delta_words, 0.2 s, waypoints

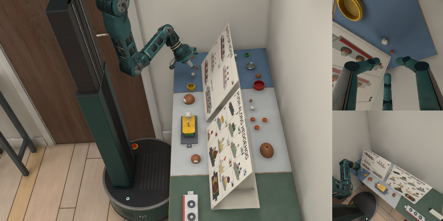R -28 1327 1558, 40 85 34, -31 -23 93, 43, tips 0 -30 152, 26 15 152, -26 15 153. Base. Camera 1417, -9 73 67, 99 12 0

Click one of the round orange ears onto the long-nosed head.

R right 2 down 5 away 20 tipnear 10 ccw 13 tipleft 3 close 1t500501500i500500500m500500500 B500500500
